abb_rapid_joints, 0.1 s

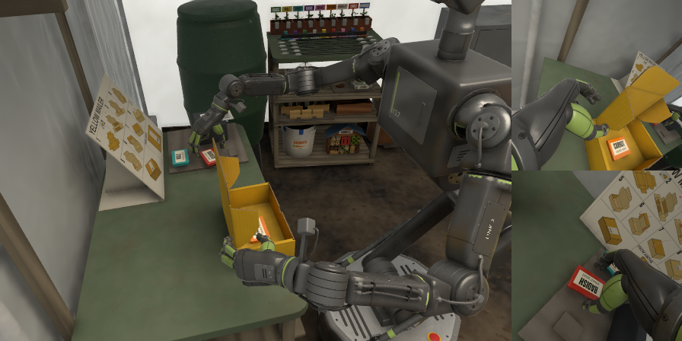R joints 46 48 -37 83 58 -65 3, 589 -327 833, 0 0 -100, 96 27 0, 74, tips 15 2 124, 24 91 126, 6 91 125, -10 40 66, -22 39 59. L joints 25 29 -3 89 84 -61 25, 563 188 917, 2 -93 -37, -100 -2 0, 50, tips 15 -14 125, 24 -79 125, 7 -79 125, -10 -40 66, -21 -39 60. Torso joints 361. Base. Camera 639 728 1504, -15 -79 -59, -98 22 -3
T_ROB_R: MoveAbsJ [46.4,47.9,-37.3,83.1,57.9,-64.9,3.3], vmax, fine, tool0;
T_ROB_R: g_MoveTo 73.6;
T_ROB_R: Set_thumb [14.7,2.4,124.1];
T_ROB_R: Set_index [24.0,90.8,125.7];
T_ROB_R: Set_middle [6.2,91.1,125.2];
T_ROB_R: Set_ring [-9.7,40.3,65.7];
T_ROB_R: Set_little [-21.7,39.5,59.3];
T_ROB_L: MoveAbsJ [25.4,29.5,-3.1,89.0,84.0,-61.2,25.5], vmax, fine, tool0;
T_ROB_L: g_MoveTo 49.9;
T_ROB_L: Set_thumb [15.0,-14.5,124.6];
T_ROB_L: Set_index [23.8,-79.4,125.3];
T_ROB_L: Set_middle [6.7,-79.4,125.3];
T_ROB_L: Set_ring [-9.7,-40.3,66.3];
T_ROB_L: Set_little [-21.2,-39.3,59.6];
Set_torso [361.2];
Set_base [0.0,0.0,0.0];

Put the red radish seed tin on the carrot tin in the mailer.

T_ROB_R: MoveAbsJ [46.3,47.8,-37.3,83.0,57.7,-64.7,3.4], vmax, fine, tool0;
T_ROB_R: g_MoveTo 69.5;
T_ROB_R: Set_thumb [14.7,7.8,124.0];
T_ROB_R: Set_index [24.0,87.4,125.7];
T_ROB_R: Set_middle [6.2,87.2,125.2];
T_ROB_R: Set_ring [-9.8,40.2,65.5];
T_ROB_R: Set_little [-21.5,39.5,58.6];
T_ROB_L: MoveAbsJ [25.4,29.5,-3.1,88.9,84.0,-61.2,25.5], vmax, fine, tool0;
T_ROB_L: g_MoveTo 50.2;
T_ROB_L: Set_thumb [15.4,-14.9,124.7];
T_ROB_L: Set_index [23.8,-79.4,126.0];
T_ROB_L: Set_middle [6.6,-79.5,124.7];
T_ROB_L: Set_ring [-9.8,-40.4,65.6];
T_ROB_L: Set_little [-21.0,-39.3,59.7];
Set_base [0.0,-0.1,0.0];
